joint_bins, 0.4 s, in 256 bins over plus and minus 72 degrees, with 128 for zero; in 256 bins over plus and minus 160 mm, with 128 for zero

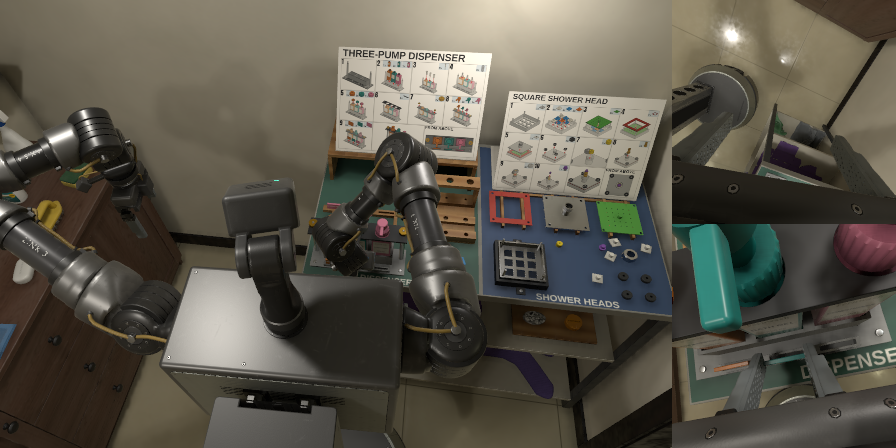R joints 97 -9 -130 120 -70 -36 43, 446 -64 904, 49 -2 -87, -5 -100 0, 43. L joints 149 60 -132 128 -84 27 -113, 380 420 1166, 0 0 -100, 99 16 0, 110. Torso joints 799. Base. Camera -260 -150 2057, 58 11 -81, 11 -99 -6

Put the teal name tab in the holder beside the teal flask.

125 128 127 125 129 126 125 86 128 128 128 128 128 128 128 255 128 128 128 128
